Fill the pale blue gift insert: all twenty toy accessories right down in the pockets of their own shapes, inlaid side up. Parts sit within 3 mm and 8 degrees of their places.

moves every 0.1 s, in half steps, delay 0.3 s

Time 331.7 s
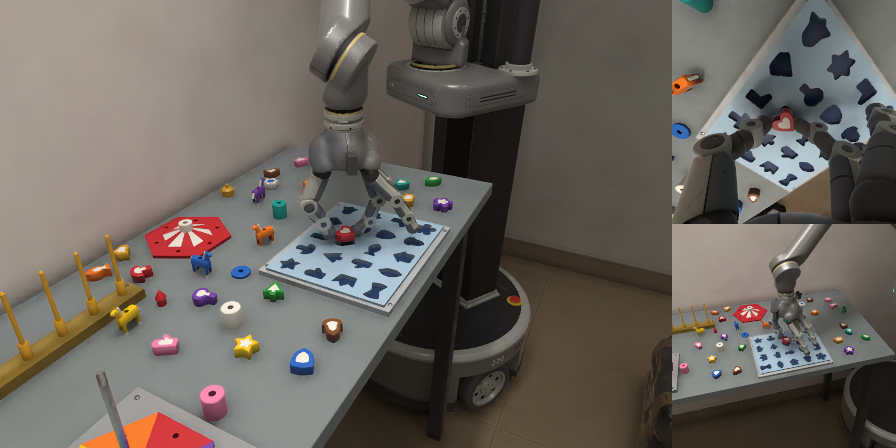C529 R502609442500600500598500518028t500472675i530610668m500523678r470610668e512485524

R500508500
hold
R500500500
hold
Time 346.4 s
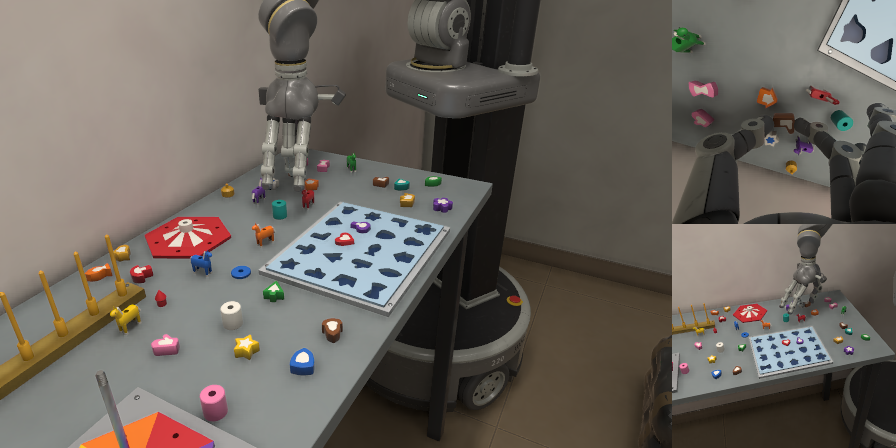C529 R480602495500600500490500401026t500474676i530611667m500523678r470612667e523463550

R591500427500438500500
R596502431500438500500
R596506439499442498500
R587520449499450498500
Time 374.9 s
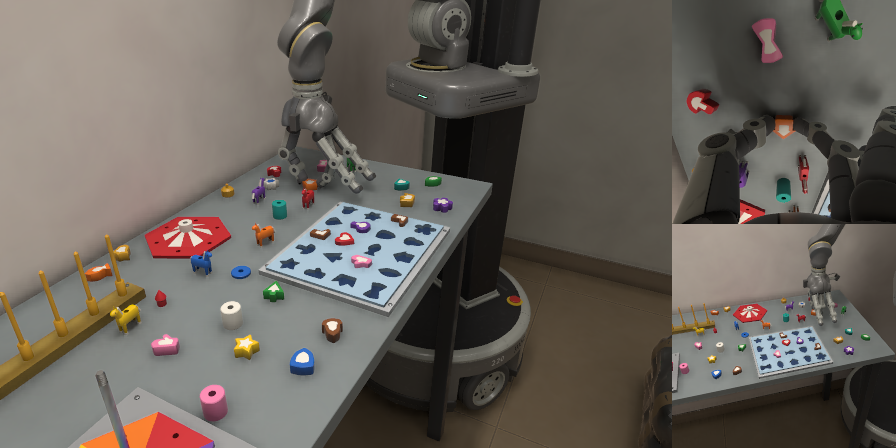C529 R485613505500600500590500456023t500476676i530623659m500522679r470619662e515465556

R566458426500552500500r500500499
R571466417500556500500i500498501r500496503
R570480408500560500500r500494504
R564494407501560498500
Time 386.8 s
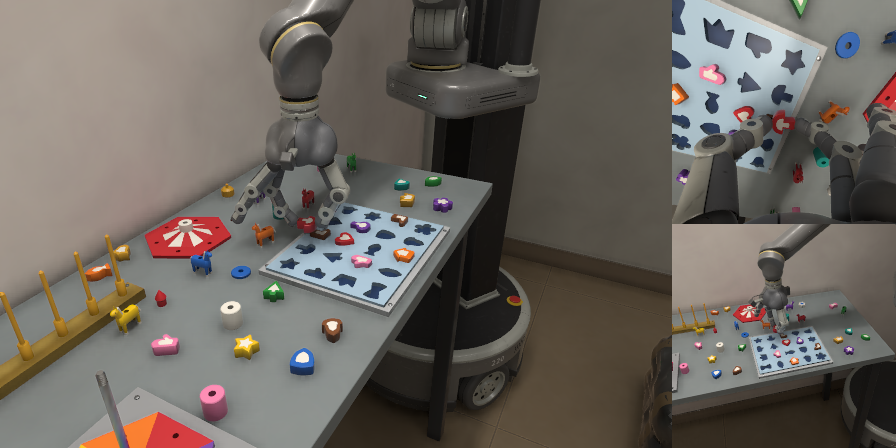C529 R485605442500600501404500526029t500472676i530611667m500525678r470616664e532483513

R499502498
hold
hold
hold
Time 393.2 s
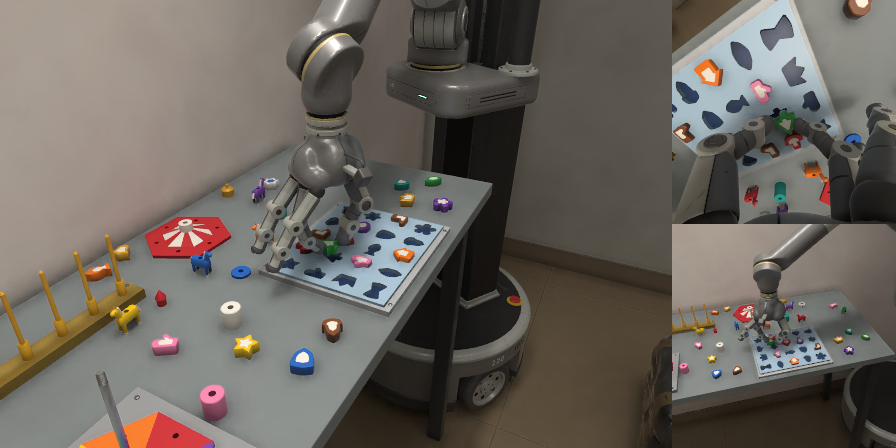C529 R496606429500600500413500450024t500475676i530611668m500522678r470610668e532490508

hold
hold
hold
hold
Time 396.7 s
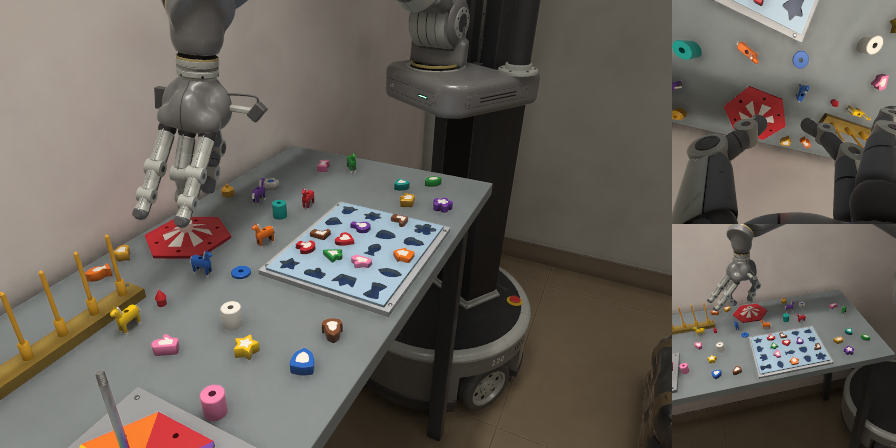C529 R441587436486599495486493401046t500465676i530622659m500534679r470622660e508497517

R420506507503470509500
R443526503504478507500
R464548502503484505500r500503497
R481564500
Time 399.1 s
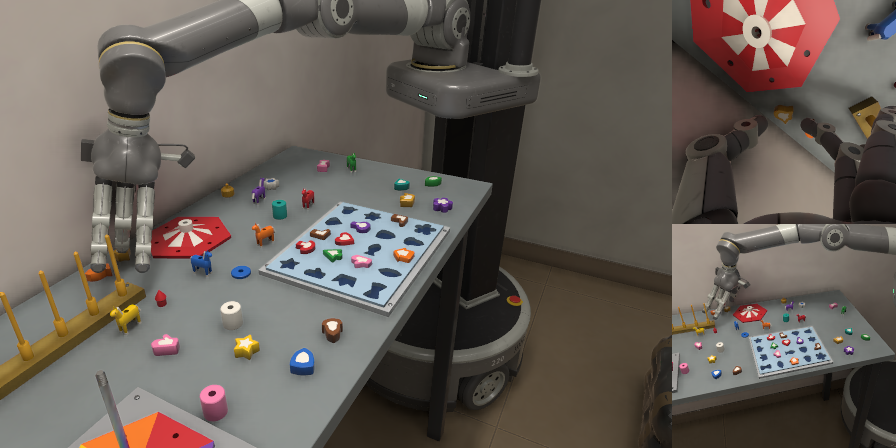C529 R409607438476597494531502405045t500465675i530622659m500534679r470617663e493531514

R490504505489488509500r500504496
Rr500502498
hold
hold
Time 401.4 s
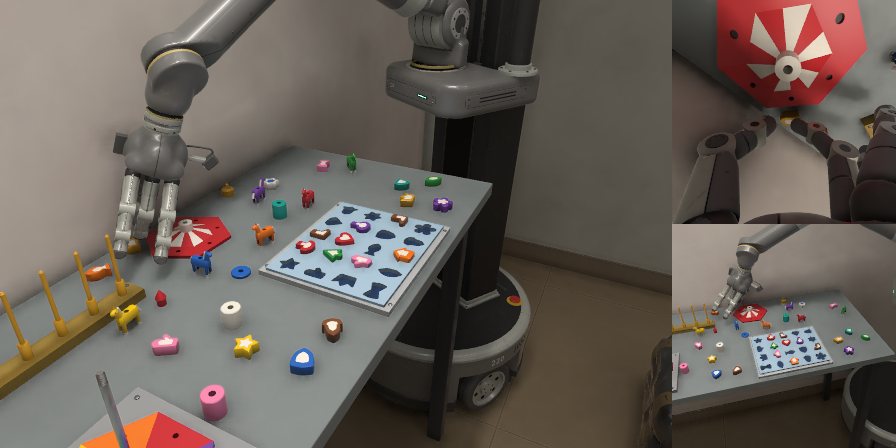C529 R414607449465593489529499404018t500477675i530618663m500519677r470618663e499500523

R501504502t500504500m500496500
Rt500504500m500495500
Rt500504500m500495500
Rt500504500m500496500
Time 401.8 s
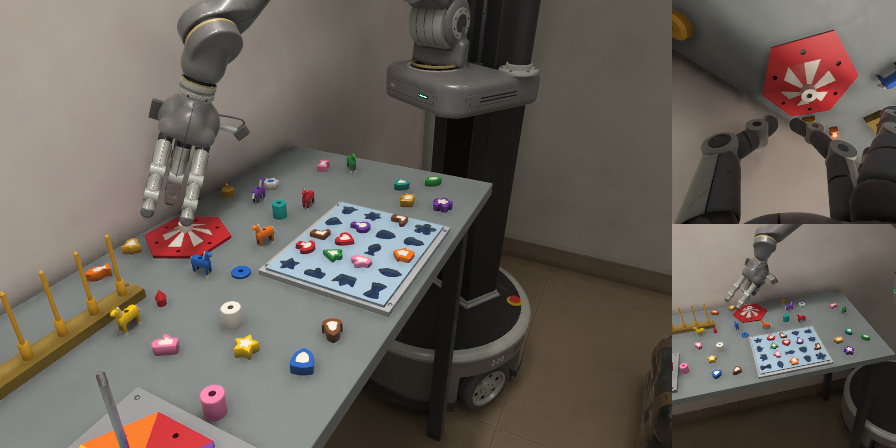C529 R424599461464593491519498402015t500480676i530622659m500518678r470623659e507485529

Rt500504500m500495500
Rt500504500m500495500
Rt500504500
Rt500504500
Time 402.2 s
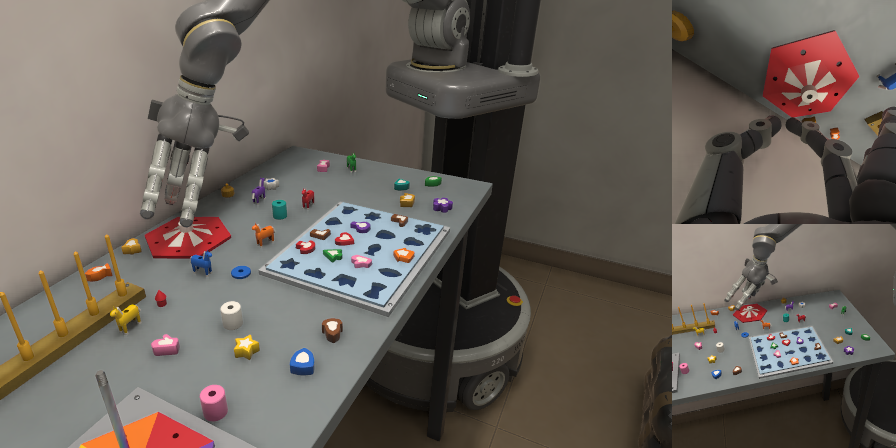C529 R424600461465593492519499402004t500485675i530624657m500512678r470624657e507485529

Rt500501500m500497499
Rt500502499i500495504m500494498r500495504
Rt500502499i500493506r500493506
Rt500503499i500493506r500493506
R495502494500502500500t500501499m500497498
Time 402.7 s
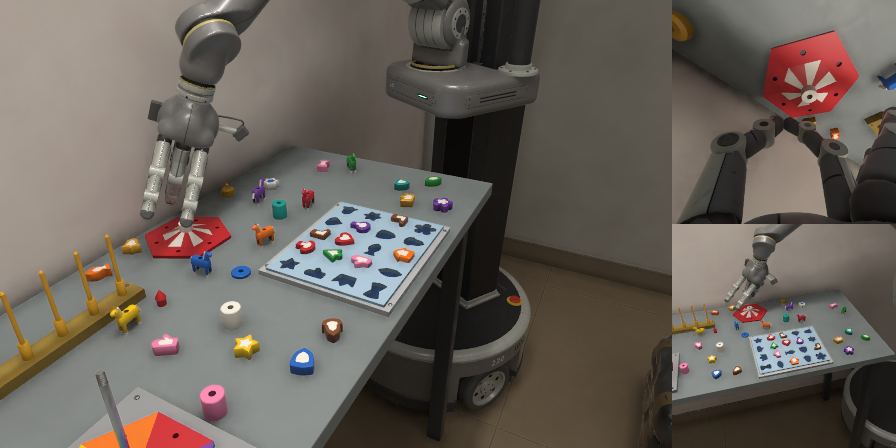C529 R424600461465593492519499402000t500488676i530624657m500509679r470624657e507485529

R484506485501506496500t500492500i500501499m500507500r500501499
R471510470502510494500t500484500i500506495m500520500r500506495
R460512459500516492500t500484500i500507494m500524500r500507494
R456510453501518490500t500483500m500519500
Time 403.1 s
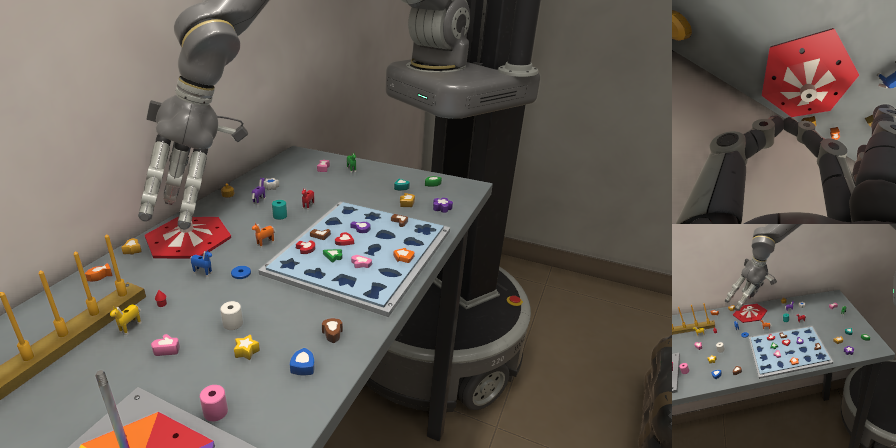C529 R423600461465593493517499402000t500488676i530617663m500508678r470617663e507486528

R461514457500516492500t500488500
R466518462502512494500
R468516467501512496500i500501499
R473516471499510496500
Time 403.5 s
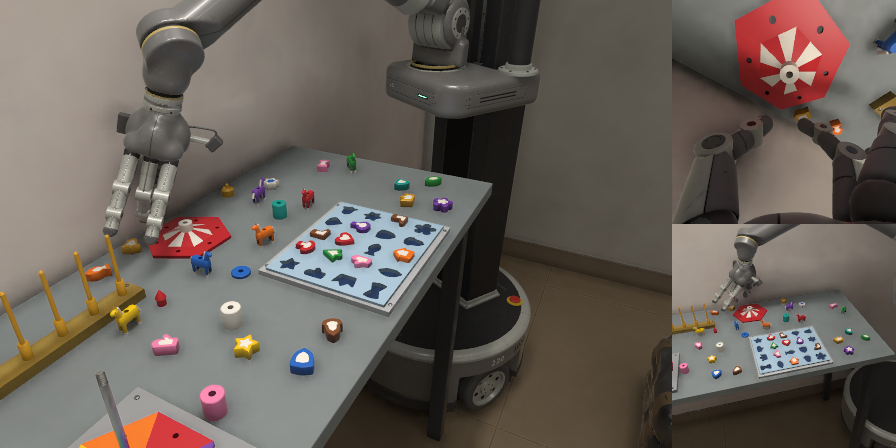C529 R415602452471596498506499400037t500470676i530624658m500531678r470624658e500500521

R478514477499508496500
R486508485
hold
hold
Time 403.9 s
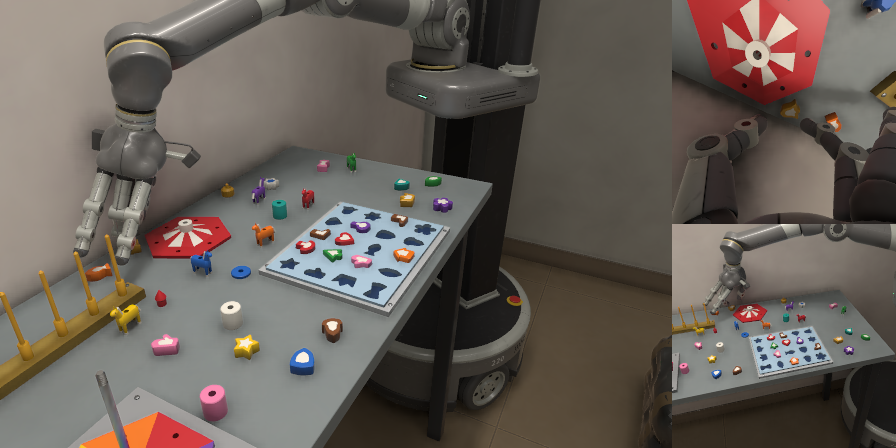C529 R409606445476597501497500400045t500465676i530625657m500533678r470624657e495521515

hold
hold
R498500499500502500500
hold
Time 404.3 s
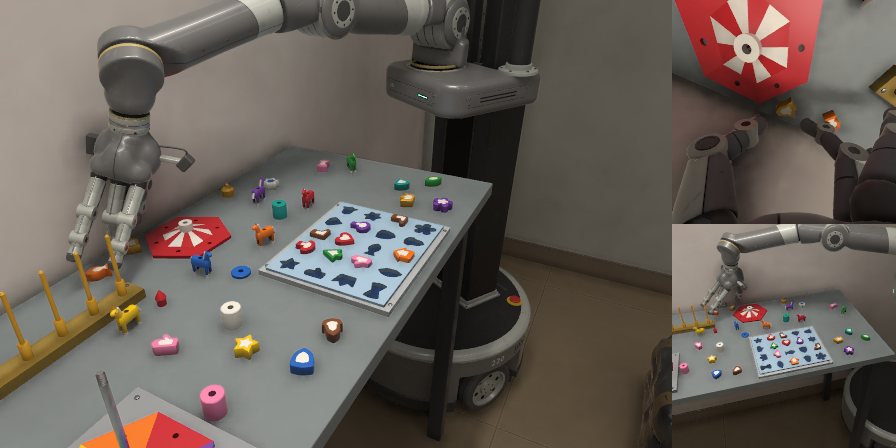C529 R408607444476597501496500400045t500465676i530625657m500533678r470624657e494531513

hold
hold
hold
hold
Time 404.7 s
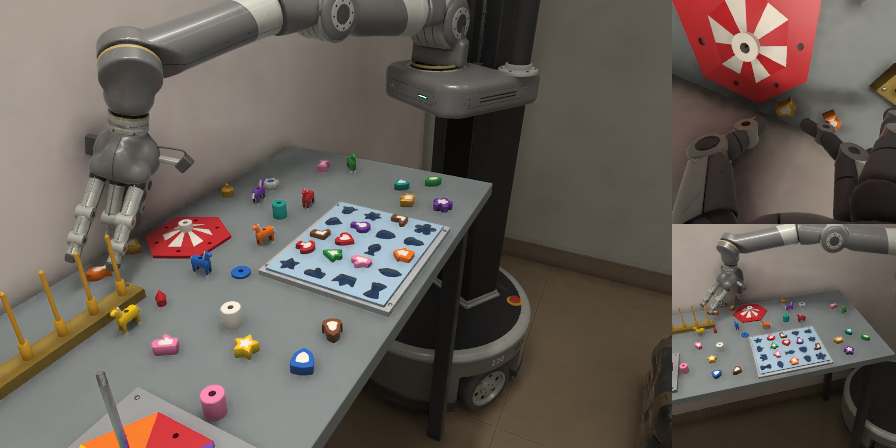C529 R408607444476597501495500400045t500465676i530625657m500533678r470624657e493532513

R502512501501504504500t500504500m500496500
R502524501500508508500t500505500m500495500
R502528501500506506500t500505500m500495500
R500522500t500505500m500495500
R500514500t500505500m500495500
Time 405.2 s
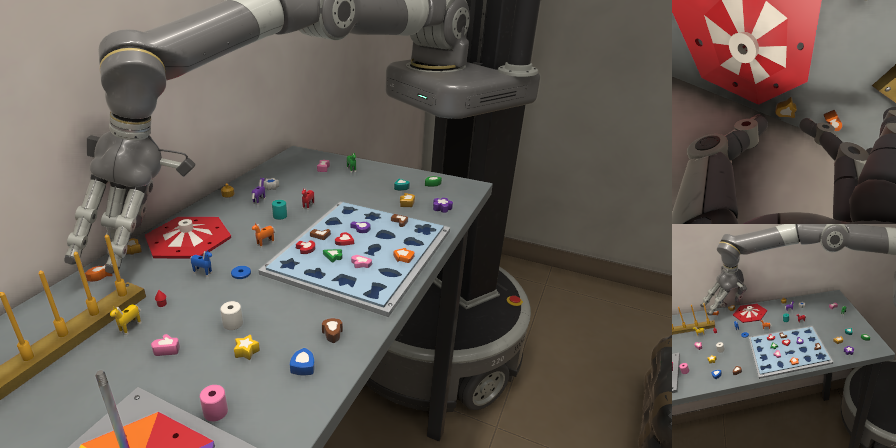C529 R408609444474597502493500400042t500466676i530625657m500531678r470624657e494531513

R500506500t500505500m500495500
R502502501t500505500m500495500
R500498500t500505500m500495500
R500492500t500502499i500498502m500496498r500499501
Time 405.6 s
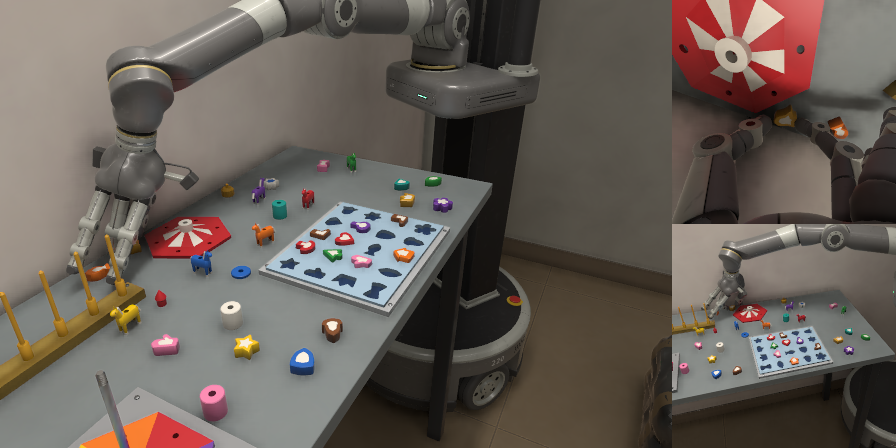C529 R408613444472596503491500400030t500472676i530625657m500525678r470624657e495530512

R502482501500502500500i500493506m500495498r500494505
R510468503500512500500r500493506
R522458505500524500500i500493506m500496499r500493506
R536460507500540500500t500503499i500494505r500494505
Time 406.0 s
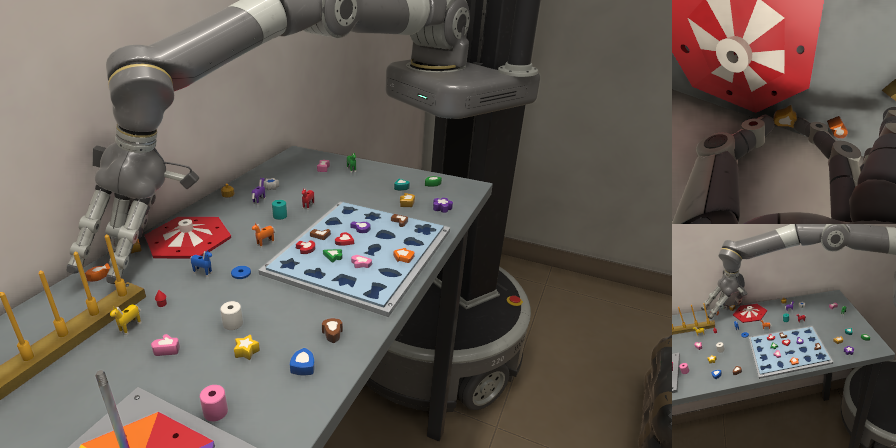C529 R408612444472596503491500400026t500474676i530624657m500523678r470624658e495530512

R547464510500554500500
R557480513500564500500i500498501r500498501
R562494517501572498500
R566500518501576498500
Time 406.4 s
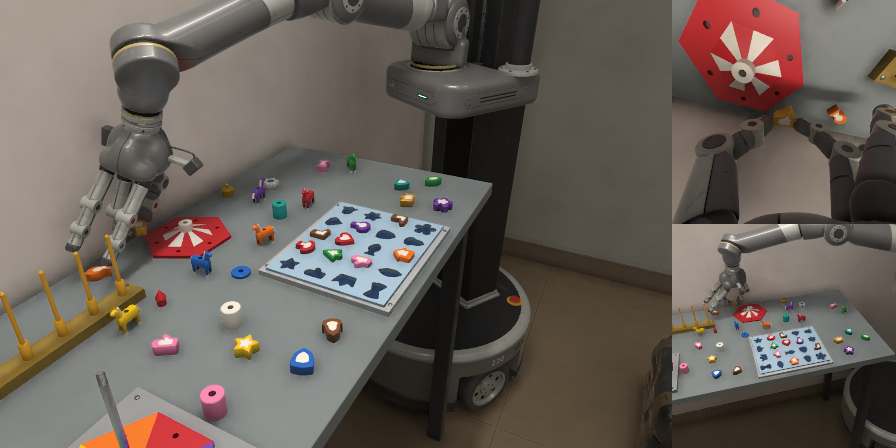C529 R412605445473596507473500404026t500473676i530617664m500523678r470617664e498523511

R566500516502578499500i500497502r500497502
R566500518502576499500
R564502517501576498500
R564500517501576498500
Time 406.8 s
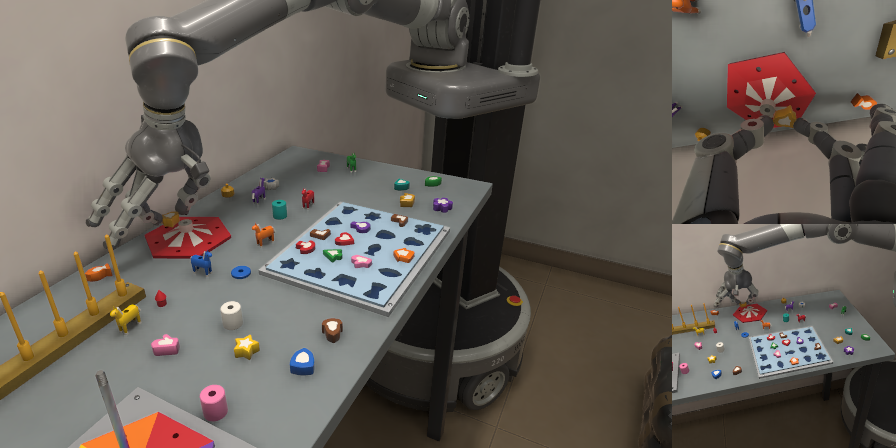C529 R427602449482596521423499436026t500474676i530614665m500523678r470614665e504519508

R563498519500576500500
R565500520500576500500
R565500520501578498500
R563500519501578498500
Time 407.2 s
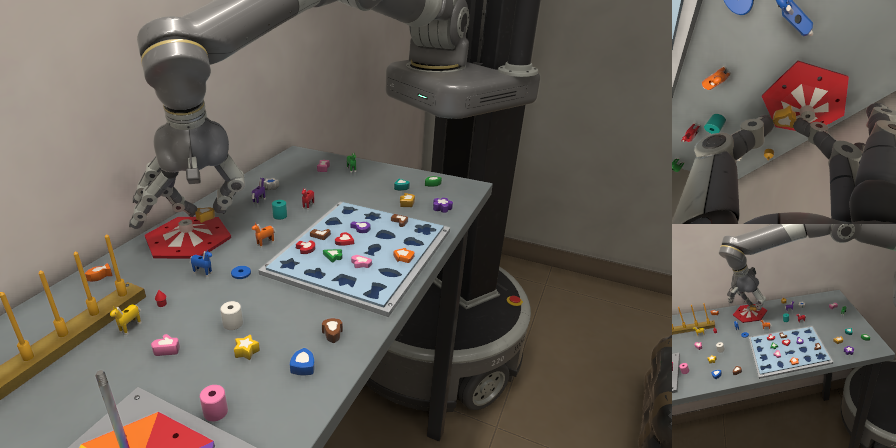C529 R442602452497596527401500489026t500474676i530611667m500523678r470611667e508516506

R563500521501576498500
R564498522501576498500
R564498522500576500500
R565500520500576500500
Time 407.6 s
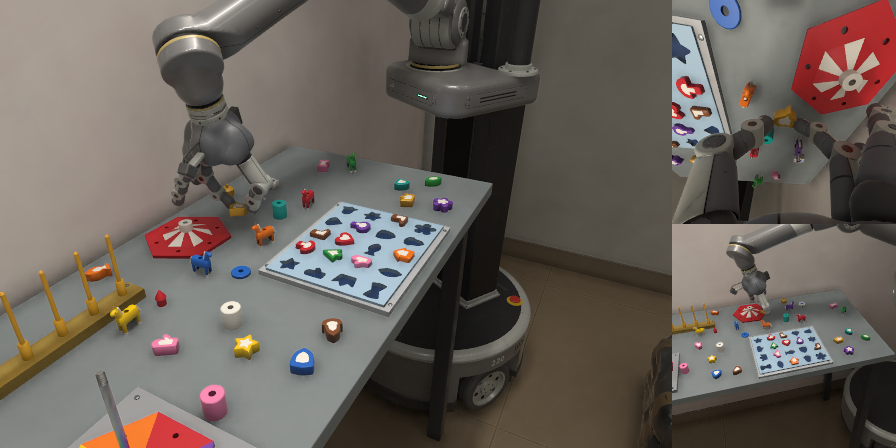C529 R455602456511596525408500540026t500474676i530611667m500523678r470611667e513507507

R564498522500576500500
R564498522501576498500
R566498522501576498500
R566500522500574500500
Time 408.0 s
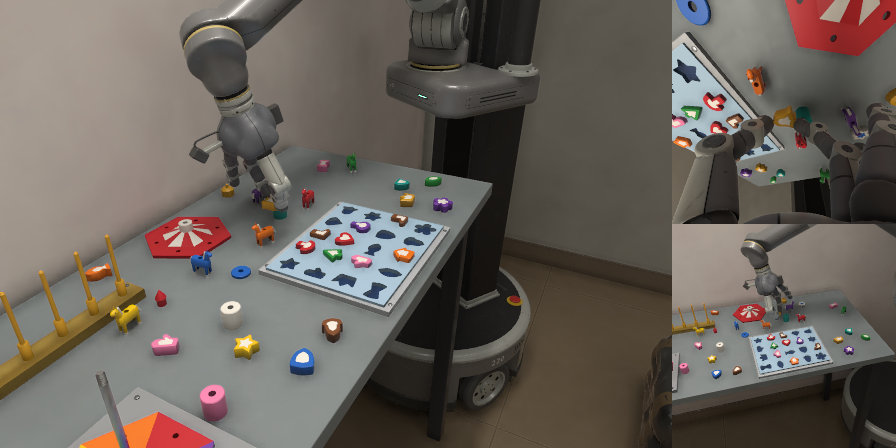C529 R469602461523596515446500584026t500474676i530611667m500523678r470611667e521494510

R566500522500574500500
R566502522500576500500
R566506522500574500500
R559516518502564499500
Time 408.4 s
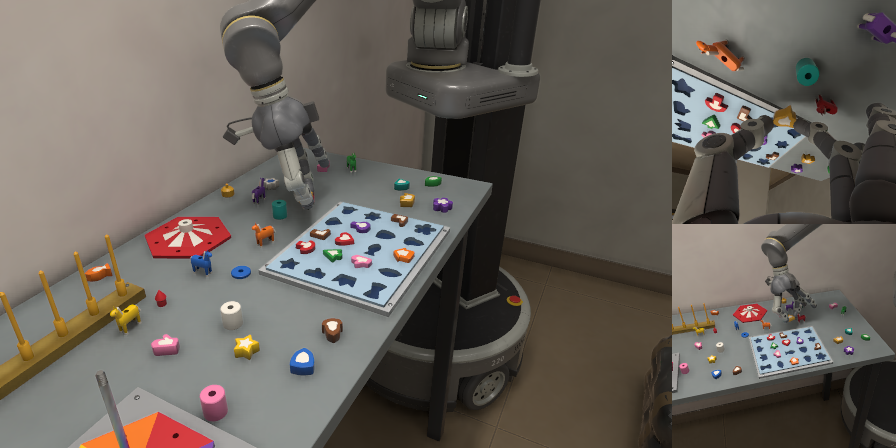C529 R486602466527596497509501600026t500474676i530611667m500523678r470611667e532482515

R548528515502554499500
R534526511500538500500
R520516508500522500500
R510506503500510500500
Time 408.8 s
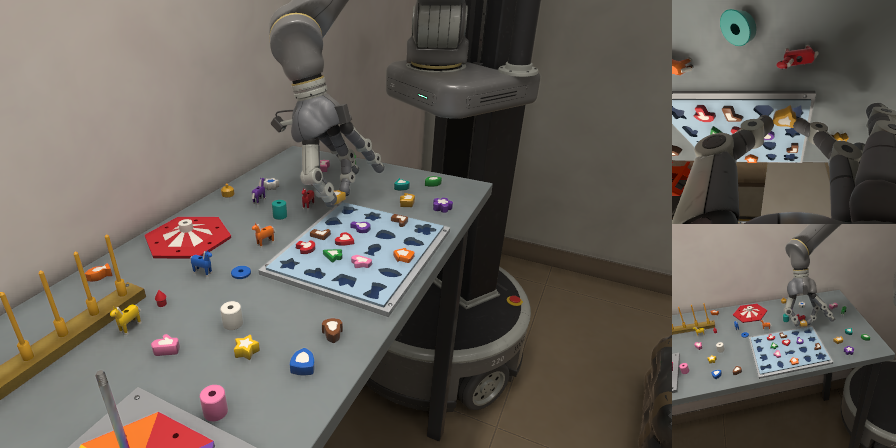C529 R500605469523596484558500581026t500474676i530611667m500523678r470611667e544473521

R502504501
hold
hold
R500498500
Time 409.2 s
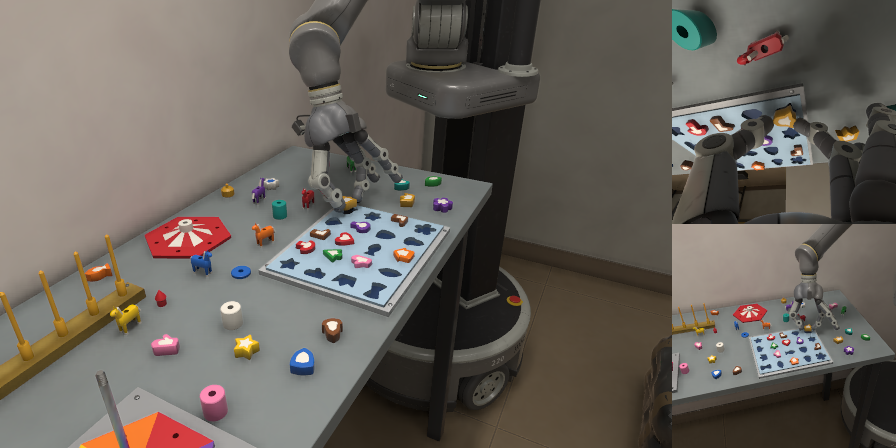C529 R503608471520596480570500571026t500474676i530611667m500523678r470611667e548471521

hold
hold
R500500500
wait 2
R502502499500496500500
R503504497500494500500
R502506499
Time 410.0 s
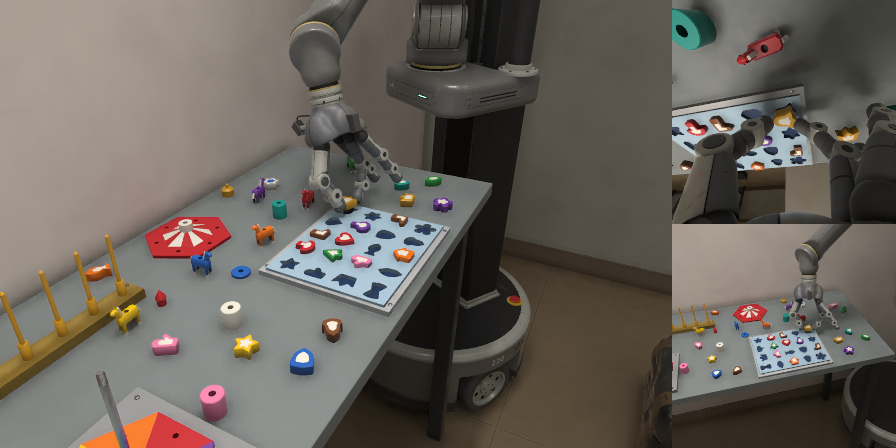C529 R503608471520596480570500571026t500474676i530611667m500523678r470611667e548471521

R500506500500498500500
R500506500
R500508500
hold
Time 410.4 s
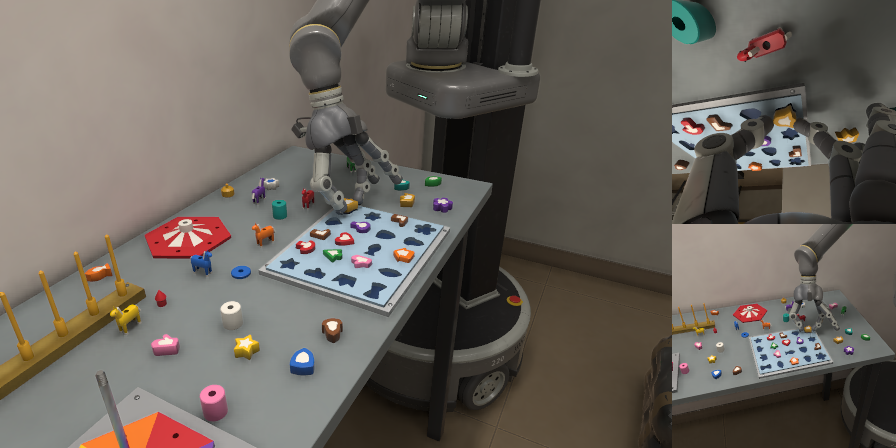C529 R504609470520596481568500573026t500474676i530611667m500523678r470611667e548472521

hold
hold
hold
hold
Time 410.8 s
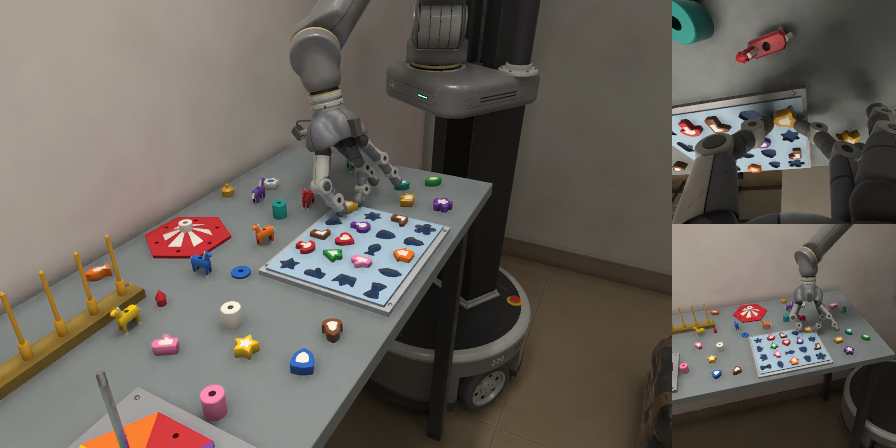C529 R504610470520596481568500574026t500474675i530611667m500523678r470611667e548472520

Rt500501500m500498500
R500500500t500501500m500499500
R500498500t500498500m500502500
R500496500t500497500m500503500
R500490500t500495500m500504500
R501480504t500495500i500504497m500506500r500504497
R501468523502500501500i500508494r500508494
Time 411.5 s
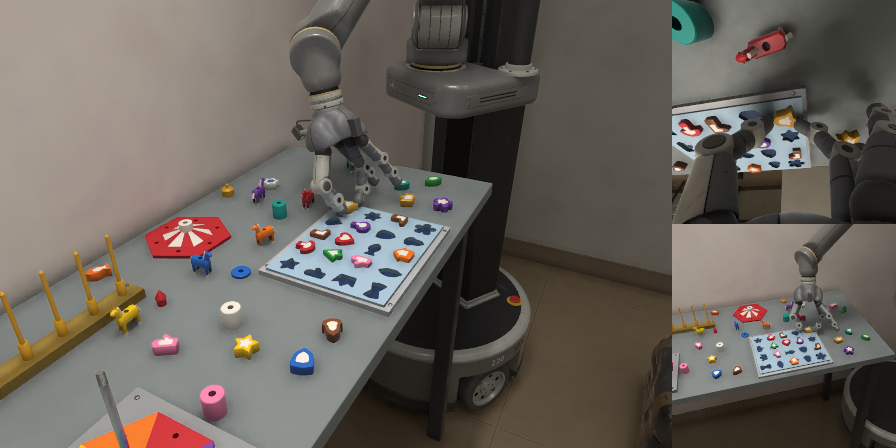C529 R504610470520596481568500574028t500473676i530611667m500524678r470611667e548472520

R500462548503502503500i500510492r500510492
R495470572505504506500i500509493r500509493
R487486590508504507500t500499500i500506495r500506495
R474496599510504507500i500504497r500504497
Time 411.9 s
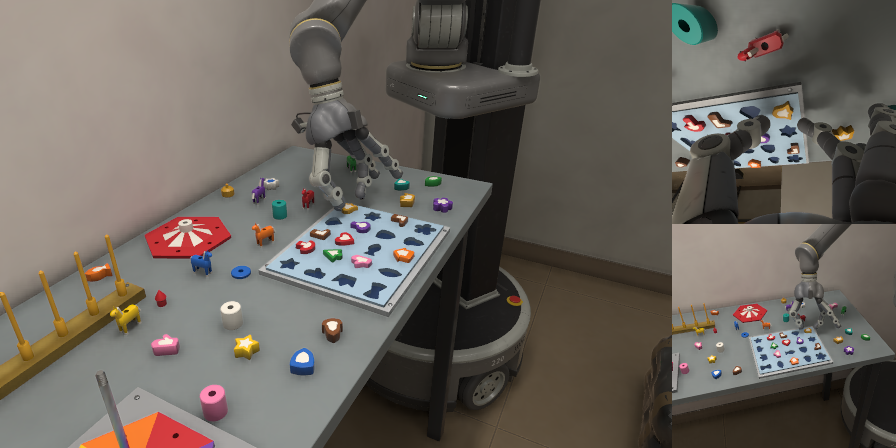C529 R504606472520596482568500574038t500468676i530614665m500530678r470614665e549470523

R458500596512504510500
R441500582512506510500
R426500565512506510500
R407500545514506510500
